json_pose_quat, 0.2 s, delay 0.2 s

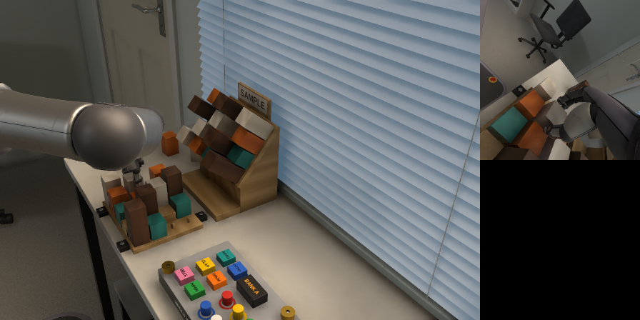R 341 -78 809, 0 0 -100, 4 100 0, 31, tips 12 16 104, 20 60 105, 5 60 105, -8 36 47. Base. Camera 49 -951 1390, 48 71 -51, 83 -56 0
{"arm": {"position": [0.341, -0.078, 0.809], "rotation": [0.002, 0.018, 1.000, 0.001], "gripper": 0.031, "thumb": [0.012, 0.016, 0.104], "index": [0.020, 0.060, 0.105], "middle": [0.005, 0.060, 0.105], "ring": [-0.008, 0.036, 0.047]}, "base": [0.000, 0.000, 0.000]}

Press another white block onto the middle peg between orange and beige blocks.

{"arm": {"position": [0.341, -0.077, 0.804], "gripper": 0.016, "thumb": [0.013, 0.024, 0.103], "index": [0.020, 0.056, 0.105], "middle": [0.005, 0.055, 0.105]}}
